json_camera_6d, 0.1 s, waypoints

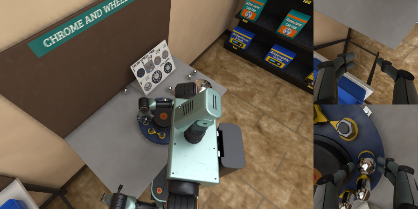R -85 114 1328, -1 50 87, -100 5 -4, 52, tips 0 -35 145, 12 34 146, -12 34 147. L -255 548 988, -35 44 83, 87 48 11, 52, tips 0 35 146, 12 -34 146, -12 -34 146. Base. Camera 1292, 0 -50 -87
{"right": {"position": [-0.085, 0.114, 1.328], "rotation": [0.063, 0.866, -0.497, -0.998, 0.052, -0.036], "gripper": 0.052, "thumb": [0.000, -0.035, 0.145], "index": [0.012, 0.034, 0.146], "middle": [-0.012, 0.034, 0.147]}, "left": {"position": [-0.255, 0.548, 0.988], "rotation": [0.347, -0.763, 0.545, 0.872, 0.477, 0.113], "gripper": 0.052, "thumb": [0.000, 0.035, 0.146], "index": [0.012, -0.034, 0.146], "middle": [-0.012, -0.034, 0.146]}, "base": [0.000, 0.000, 0.000]}

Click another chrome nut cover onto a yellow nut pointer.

{"right": {"position": [-0.101, 0.067, 1.296], "rotation": [0.061, 0.865, -0.497, -0.998, 0.050, -0.036], "gripper": 0.053, "thumb": [0.000, -0.036, 0.145], "index": [0.012, 0.034, 0.146], "middle": [-0.012, 0.035, 0.147]}, "left": {"position": [-0.255, 0.548, 0.989], "rotation": [0.348, -0.762, 0.546, 0.874, 0.474, 0.105], "gripper": 0.052, "thumb": [0.000, 0.034, 0.146], "index": [0.012, -0.034, 0.147], "middle": [-0.012, -0.034, 0.146]}, "base": [0.000, 0.000, 0.000]}
